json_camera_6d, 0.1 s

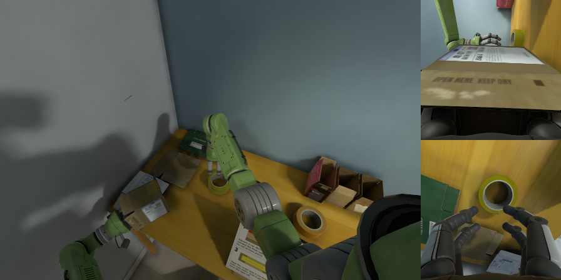R 18 120 859, -1 69 73, -3 73 -69, 43, tips 18 -30 147, 18 30 147, -18 30 146, -18 -29 147. L -237 235 714, 74 -51 43, 3 67 74, 106, tips 18 62 149, 18 -60 152, -18 -61 152, -18 61 152. Base. Camera 833, 0 -69 -73
{"right": {"position": [0.018, 0.120, 0.859], "rotation": [1.000, 0.023, -0.015, -0.027, 0.726, -0.688], "gripper": 0.043, "thumb": [0.018, -0.030, 0.147], "index": [0.018, 0.030, 0.147], "middle": [-0.018, 0.030, 0.146], "ring": [-0.018, -0.029, 0.147]}, "left": {"position": [-0.237, 0.235, 0.714], "rotation": [0.670, 0.537, -0.512, 0.032, 0.669, 0.743], "gripper": 0.106, "thumb": [0.018, 0.062, 0.149], "index": [0.018, -0.060, 0.152], "middle": [-0.018, -0.061, 0.152], "ring": [-0.018, 0.061, 0.152]}, "base": [0.000, 0.000, 0.000]}

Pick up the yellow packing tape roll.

{"right": {"position": [0.024, 0.124, 0.869], "rotation": [1.000, 0.023, -0.015, -0.027, 0.725, -0.688], "gripper": 0.044, "thumb": [0.018, -0.030, 0.147], "index": [0.018, 0.030, 0.147], "middle": [-0.018, 0.030, 0.147], "ring": [-0.018, -0.030, 0.147]}, "left": {"position": [-0.232, 0.234, 0.715], "rotation": [0.670, 0.536, -0.513, 0.033, 0.669, 0.742], "gripper": 0.126, "thumb": [0.017, 0.091, 0.137], "index": [0.018, -0.111, 0.120], "middle": [-0.018, -0.111, 0.120], "ring": [-0.018, 0.111, 0.120]}, "base": [0.000, 0.000, 0.000]}
